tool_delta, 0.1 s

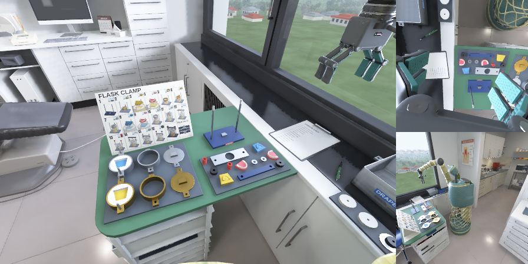R 404 210 479, 0 100 -1, -99 0 -11, 112. Base. Head -5 40. Camera 656, 0 64 76, 100 0 0

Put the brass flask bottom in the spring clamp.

R493511515501505494500 B500500500 E499500
